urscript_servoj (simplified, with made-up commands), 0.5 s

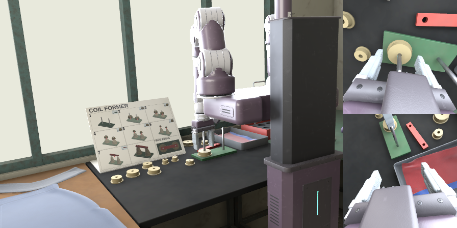R joints 26 49 11 124 -106 -42 -4, 338 -165 148, 6 68 -73, 99 -11 -2, 93. L joints -20 22 68 82 0 8 25, 340 89 58, 1 0 -100, 9 -100 0, 74. Torso joints 788. Base. Camera -832 747 460, 90 -39 -18, -41 -91 -7
right: servoj([0.4473, 0.8529, 0.1900, 2.1630, -1.8573, -0.7263, -0.0630])
right: rq_move(4)
left: servoj([-0.3423, 0.3867, 1.1794, 1.4239, 0.0030, 0.1434, 0.4309])
left: rq_move(54)
set_torso([0.788])
set_base([0.000, 0.000, 0.0000])

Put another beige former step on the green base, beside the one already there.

left: servoj([-0.3446, 0.3778, 1.1773, 1.4310, 0.0032, 0.1472, 0.4345])
